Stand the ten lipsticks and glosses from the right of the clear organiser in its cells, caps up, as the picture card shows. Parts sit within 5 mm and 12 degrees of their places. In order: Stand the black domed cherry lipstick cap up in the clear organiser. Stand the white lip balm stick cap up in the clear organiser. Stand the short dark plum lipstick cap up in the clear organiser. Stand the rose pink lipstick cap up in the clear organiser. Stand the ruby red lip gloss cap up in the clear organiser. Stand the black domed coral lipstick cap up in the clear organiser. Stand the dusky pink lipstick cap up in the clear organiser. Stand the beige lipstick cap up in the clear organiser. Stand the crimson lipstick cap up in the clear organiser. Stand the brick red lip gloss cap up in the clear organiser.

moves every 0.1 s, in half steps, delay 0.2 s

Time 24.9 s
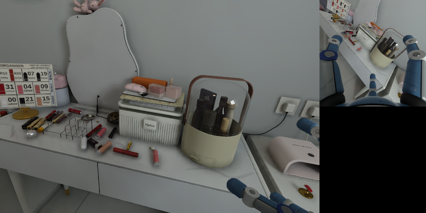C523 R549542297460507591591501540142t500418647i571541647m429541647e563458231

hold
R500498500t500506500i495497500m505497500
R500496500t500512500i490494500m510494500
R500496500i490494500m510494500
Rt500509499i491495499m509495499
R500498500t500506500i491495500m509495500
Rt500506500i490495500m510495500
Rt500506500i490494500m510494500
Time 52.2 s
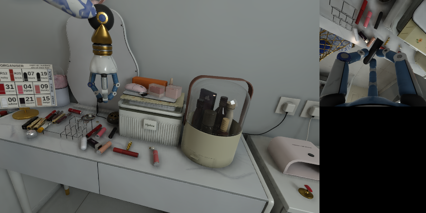C523 R457562385501600503597500478020t500480647i515509645m486509646e386468354

R502604452503498500500
R502596455503498500500
R503570465501498499500
R500546476
R498522489
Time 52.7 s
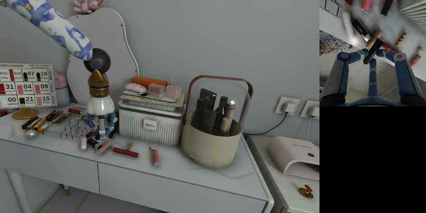C523 R457586374501600505598500479020t500480647i515509645m486509646e394474353

hold
hold
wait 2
R509502492
R516506482500498500500e510508499
R525512474500496500500
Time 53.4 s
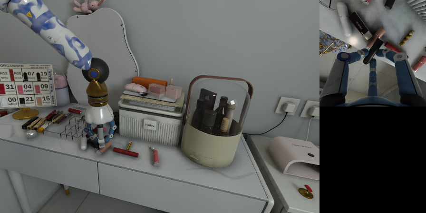C523 R458589372501600505598500479020t500480647i515509645m486509646e396475352

R530520467
R525528471501498499500
R516530482501498499500
R506530492
R502528496
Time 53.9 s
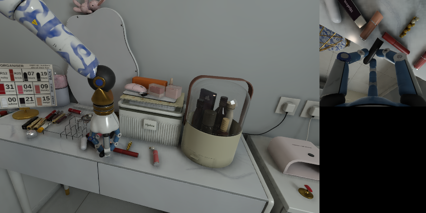C523 R464595365501600505598500482020t500480647i515509645m486509646e402480350

R500518500
R500510500t500505498i501497500m500496499
Rt500502499i500499500m500499500
Rt500499500i501500500m499500500
Rt500499500i502501500m499501500
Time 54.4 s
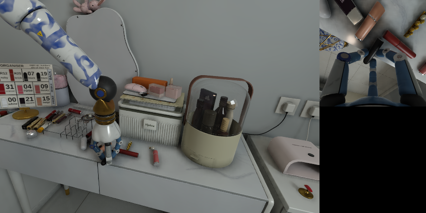C523 R465599365501600505598500482020t500480647i515509645m486509646e404483351

Rt500498500i503501500m498501500
Rt500498500m497501500
Rt500494500i507503501m493503500
Rt500494499i508504501m492504500
Ri506503501
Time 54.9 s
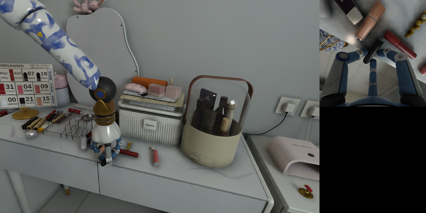C523 R465599365501600505598500482025t500477647i517510645m484510646e404483351

Rt500498500i504502501m496502501
R500498500
R500492500
R500482500m499500500
R499472499504500499500
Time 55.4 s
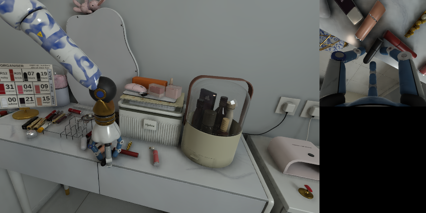C523 R465599365501600505598500482040t500471647i524514646m476514647e404482351

R499466496513500499500
R496474487530500494500
R492486480547502489500
R490494474560502488500
R490502471567502487500t500503500i498499500m503499500
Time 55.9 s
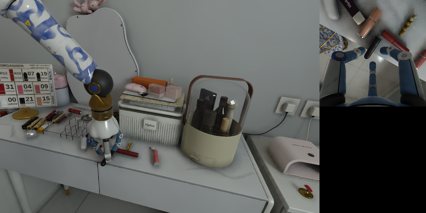C523 R464593364505598521598499482040t500471647i524514646m475514647e404474336

R491506473571502486500t500505500i496498500m505498500e538542296
R491510473573502485500t500505500e532580299
R493518474576502485500t500502500i498499500m501499500
R495524474576502485500t500504498i495497498m505497498
R495526474573502485500t500501500i498499500m501499500
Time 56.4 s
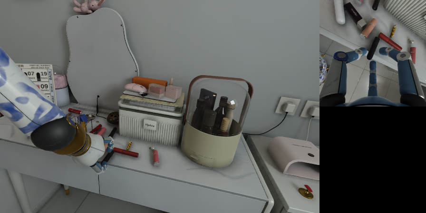C523 R462594357517560578598499479032t500476647i521512646m479512647e414488286

R492528477566502486500t500503499i497498499m503498499
R494524484550502489500t500504499i495497498m505497498
R496516490534502493500t500499500i501500500m499500500
R496508496t500498501i502501501
R499504499506500500500m497502502
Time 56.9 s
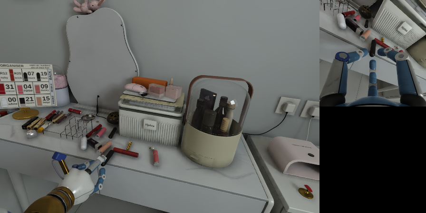C523 R461599353522515596597500477023t500480645i517510645m483510645e414522264

Rt500499501
R500500500
hold
R503502503
R505504506499498499500
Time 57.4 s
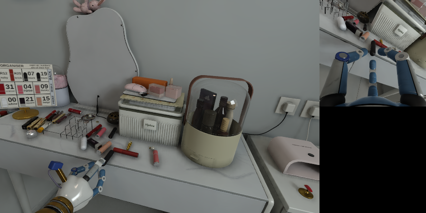C523 R460599352522510597597500477029t500477647i519511646m481511647e414524264

R505506512
R506508516500498500500
R506506519500498500500
R503502519
R502500514
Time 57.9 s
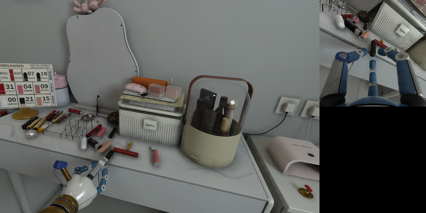C523 R462601356521510597598500479029t500478647i519511646m481511647e416526267

R502500509t500503500i498499501m503498500
Rt500506500i496498501m505497500
Ri496498500
R500500500t500506500i495497500m505497500
Rt500506500i494497500m505497500
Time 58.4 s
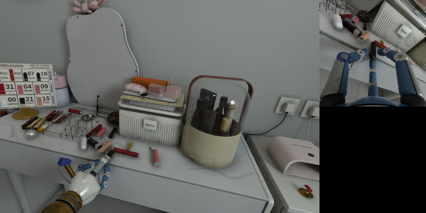C523 R462601358521510597598500479020t500483647i516509647m485509647e417526268

Rt500506500i495497500m505497500
Rt500501499i494497499m501499499
Rt500504498i495497497m505496497
R500498500t500505497i493496496m508495496
R499492499497500500500t500505498i496497497m506497497
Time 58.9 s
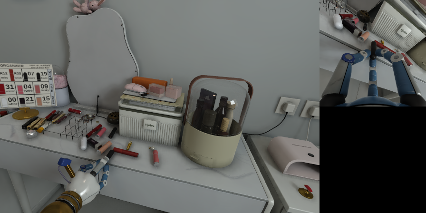C523 R462601358521510597598500479014t500485647i513508648m486508647e417526268

R499484499493500501500
R497470503487500504500
R493456507480500508500
R481444523468500513500
R470436544460500515500
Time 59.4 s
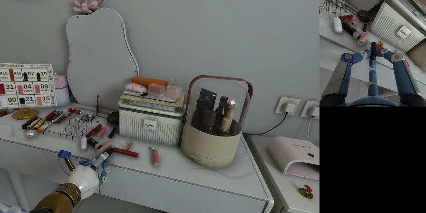C523 R462595358521521596598501479013t500486647i513507647m487508647e416514269

R459430562450502519500i494497497m505496497
R453428570444502522500t500505498i493497497m506496497
R450430573444504522500
R452436574443506520500
R456448573444506519500
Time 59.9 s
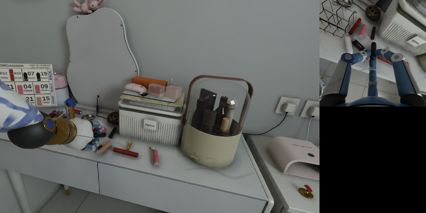C523 R450578374515565575596508474013t500486647i513507647m487508647e405472295

R459460573448506518500e416444657
R460474575446508518500e432478633
R459488576441510519500e449504631
R457496578438510516500e464524629
R457500575439510513500e475544626
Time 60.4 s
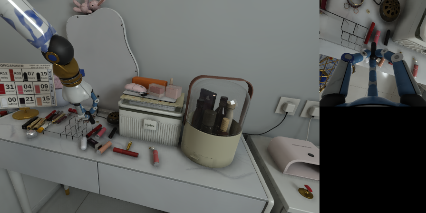C523 R437569394504594533593509463013t500486647i513507647m487508647e384458336

R462500565444510510500
R473502547459506505500
R485502525476502503500
R494502508489502502500
hold
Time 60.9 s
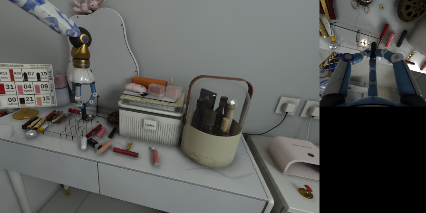C523 R427569408496600491589500455013t500486647i513507647m487508647e380469361

hold
R500500500500502500500
R499500499501508499500
R497502497503514500500
R497504497503516500500
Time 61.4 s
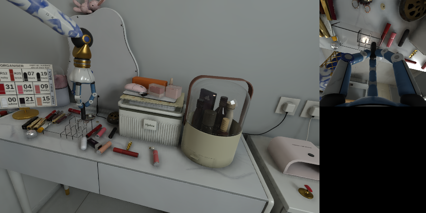C523 R427569408495599491588500452013t500486647i513507647m487508647e380470361

R499506499503512500500
R499504499501508501500
R499502499500504500500
hold
hold
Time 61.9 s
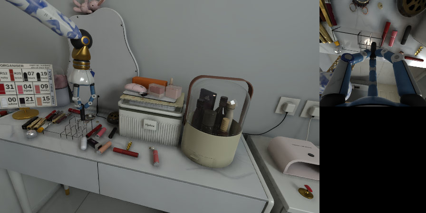C523 R426571408494600493582501443013t500486647i513507647m487508647e380469361

hold
R500502500500498500500
R500506500
R500514500501496501500
R499520499501494501500
R499528499
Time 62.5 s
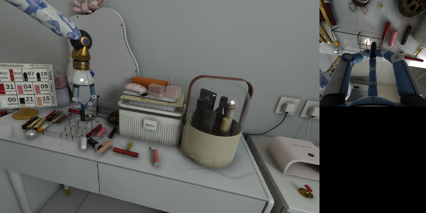C523 R426572408494600493583501445013t500486647i513507647m487508647e380470361

R499536499500498500500
R500538500
R500536500
R497528500
R494522500
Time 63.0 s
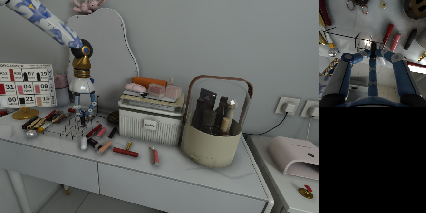C523 R426581408494600493585502447013t500486647i513507647m487508647e382474364

R496514501
R499508501
hold
R499500499
hold
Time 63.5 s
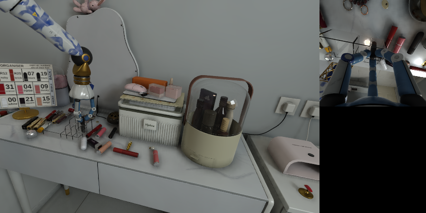C523 R425586408494600493585502447013t500486647i513507647m487508647e383475365

R500500500
Rt500504498i495498498m504497498
Rt500501499i498499499m501499499
Rt500499500i501500500m499500500
Rt500499500i501501500m499501500
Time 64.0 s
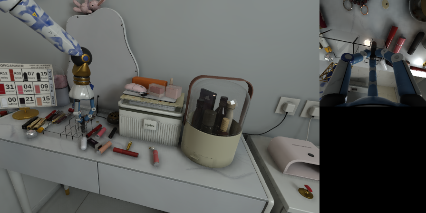C523 R425586408494600493585502447013t500486647i513508647m487508647e383475365

Rt500498500i502501500m499501500
Rt500497500i502501500m498501500
Rt500497500i502501500m498501500
Rm499501500
hold
R500494500
R501488499500498500500
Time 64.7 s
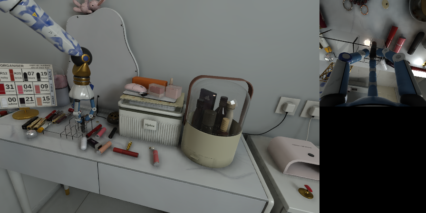C523 R425586408494600493585502447021t500482647i516509647m484509647e383475365

R502480496500494500500i499500500
R505474490501488499500
R511474474503472500500
R519480458506456500500
R526498443508440500500
